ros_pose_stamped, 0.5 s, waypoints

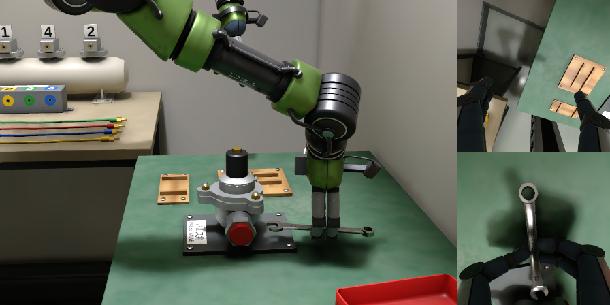R 571 -141 20, 0 -3 -100, -11 -99 3, 8, tips 0 -12 128, 12 13 130, -12 13 130. L 457 323 192, 0 0 -100, 26 -97 0, 126, tips 0 75 145, 12 -73 147, -12 -74 147. Base. Camera 366 -1021 457, 6 95 -32, 100 -6 0
right_pose: {position: {x: 0.5707, y: -0.1406, z: 0.0204}, orientation: {x: 0.998, y: -0.055, z: 0.000, w: 0.017}}
right_gripper: {position: 0.0081}
right_thumb: {thumb_x: 0.0000, thumb_y: -0.0125, thumb_z: 0.1280}
right_index: {index_x: 0.0115, index_y: 0.0128, index_z: 0.1301}
right_middle: {middle_x: -0.0115, middle_y: 0.0128, middle_z: 0.1301}
left_pose: {position: {x: 0.4570, y: 0.3235, z: 0.1922}, orientation: {x: -0.991, y: -0.131, z: -0.001, w: 0.001}}
left_gripper: {position: 0.1261}
left_thumb: {thumb_x: 0.0000, thumb_y: 0.0753, thumb_z: 0.1454}
left_index: {index_x: 0.0115, index_y: -0.0735, index_z: 0.1469}
left_middle: {middle_x: -0.0115, middle_y: -0.0736, middle_z: 0.1469}
base: {forward: 0.0000, left: 0.0000, turn_left: 0.000}

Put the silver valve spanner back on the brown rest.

right_pose: {position: {x: 0.5791, y: -0.1408, z: 0.0271}, orientation: {x: 0.998, y: -0.055, z: 0.000, w: 0.017}}
right_gripper: {position: 0.0000}
right_thumb: {thumb_x: 0.0000, thumb_y: -0.0049, thumb_z: 0.1243}
right_index: {index_x: 0.0115, index_y: 0.0058, index_z: 0.1264}
right_middle: {middle_x: -0.0115, middle_y: 0.0058, middle_z: 0.1264}
left_pose: {position: {x: 0.4572, y: 0.3235, z: 0.1921}, orientation: {x: -0.991, y: -0.131, z: -0.001, w: 0.001}}
left_index: {index_x: 0.0115, index_y: -0.0738, index_z: 0.1468}
left_middle: {middle_x: -0.0115, middle_y: -0.0734, middle_z: 0.1472}
